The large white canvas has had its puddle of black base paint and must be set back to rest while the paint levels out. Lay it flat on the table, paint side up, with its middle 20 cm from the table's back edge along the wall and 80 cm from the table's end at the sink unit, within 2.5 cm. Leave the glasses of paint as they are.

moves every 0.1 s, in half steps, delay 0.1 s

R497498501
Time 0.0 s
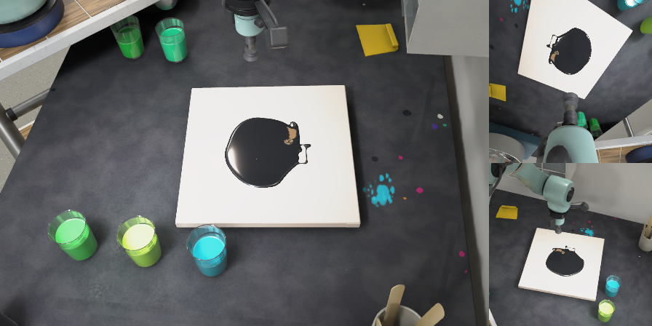C555 R495633390500600500420500440040e440515425

R492506503
R482518509
R468536516
R452556522
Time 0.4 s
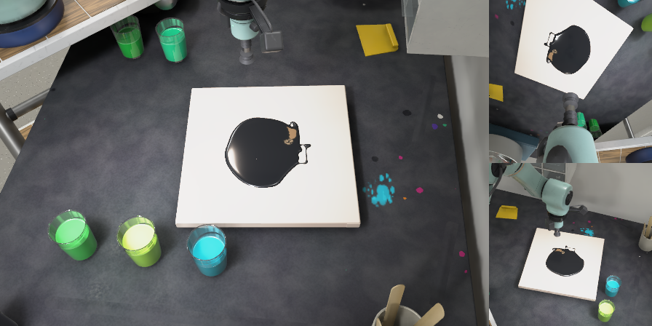C555 R491637391500600500420500440040e441516425

R444570524
R444578524
R449582524
R454586522
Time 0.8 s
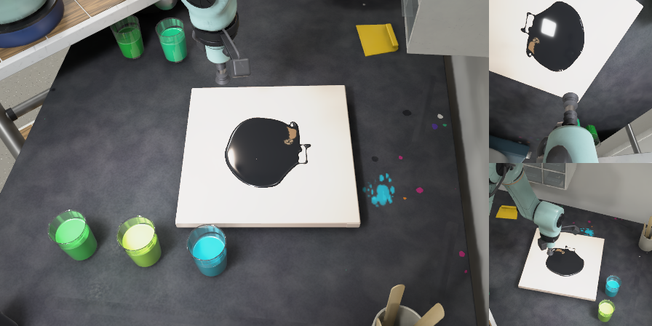C555 R480655396500600500420500440040e448521424

R463586518
R474580512
R483564508
R492544503
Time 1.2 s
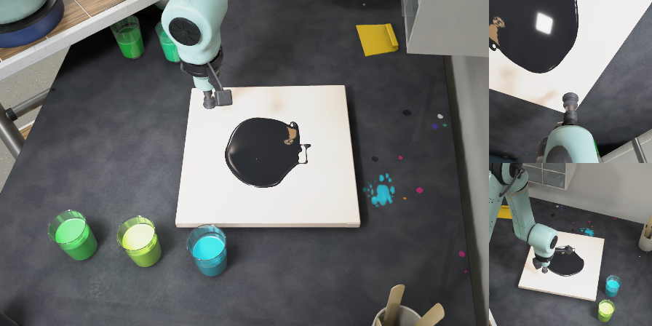C555 R474672399500600500420500440040e460533421

R497522501
R499506502
hold
hold
hold
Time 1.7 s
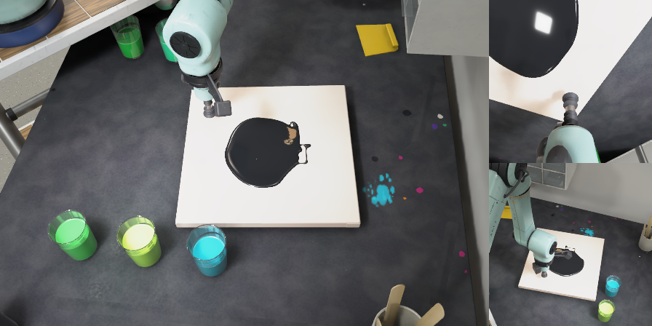C555 R474675399500600500420500440040e462535420

hold
hold
R497496501
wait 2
R497500501
R497514501
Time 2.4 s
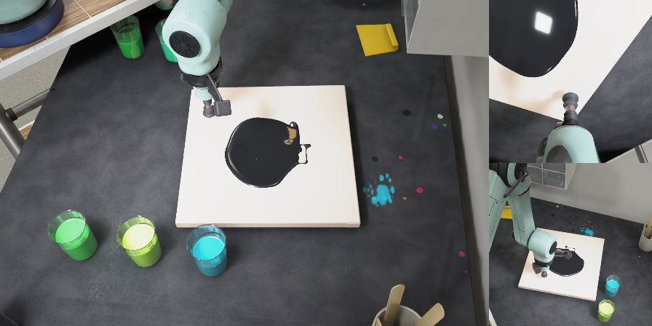C555 R473675399500600500420500440040e462535420

R499530502
R501536503
R499532502
R497524501
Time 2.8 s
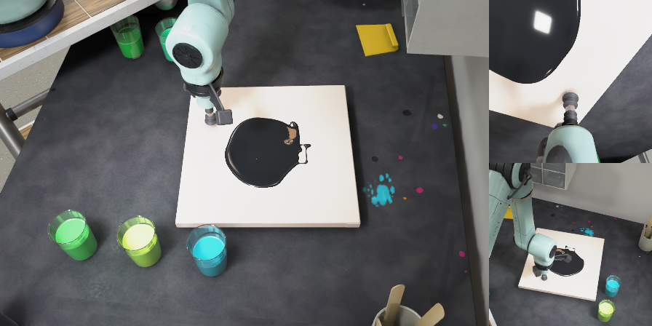C555 R473683399500600500420500440040e467542419

R500514500
R499506502
hold
hold
R497500501500500500460
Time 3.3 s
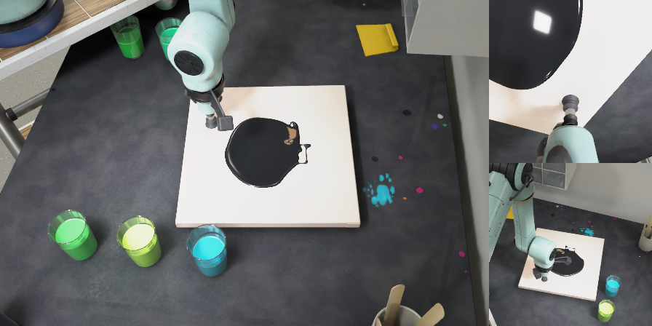C555 R474685399500600500420500440040e468543419

hold
hold
hold
hold
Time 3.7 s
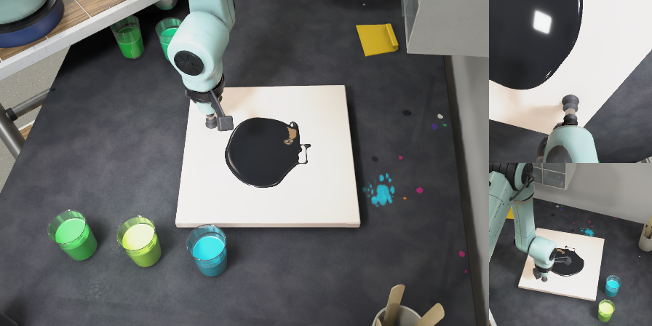C555 R474685399500600500420500440000e468544418

hold
R502500501
R512500499
R530500497
R546500495
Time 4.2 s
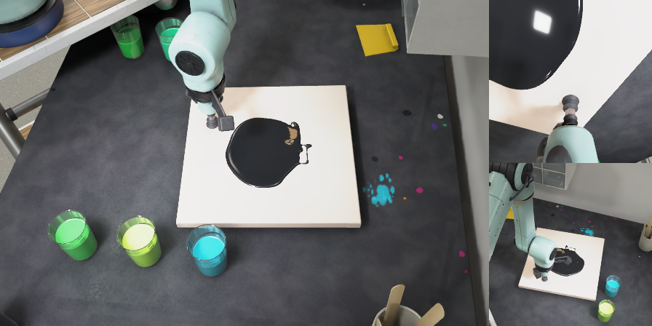C555 R475685399500600500420500440000e468544419

R564500491
R579500487
R585500479
R582500466
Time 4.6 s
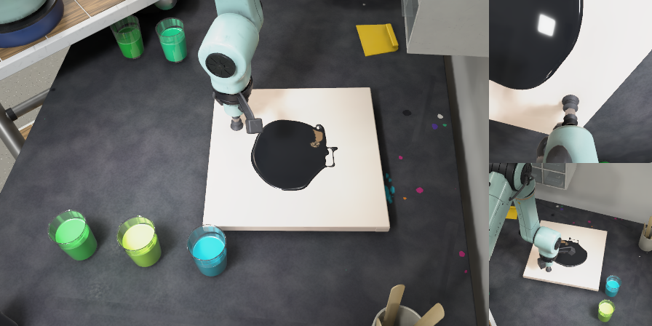C555 R490685396499600500420500440000e471547419

R570500456
R551500449
R535500450
R524500458
